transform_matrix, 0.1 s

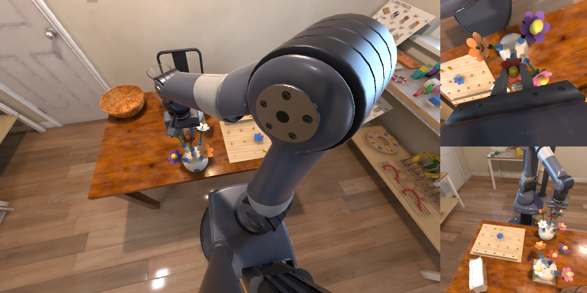R 348 227 270, 0 0 -100, -5 100 0, 28. Base. Head -8 60. Camera 7 145 745, 50 -7 -86, -13 -99 0
matrix: -0.999 -0.052 -0.004 0.348 -0.052 0.999 0.004 0.227 0.004 0.004 -1.000 0.270; gripper: 0.028
base: 0.000 0.000 0.000
head: -0.132 1.042

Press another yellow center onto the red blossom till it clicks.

matrix: -0.999 -0.052 -0.007 0.348 -0.052 0.999 0.003 0.227 0.007 0.003 -1.000 0.274; gripper: 0.031
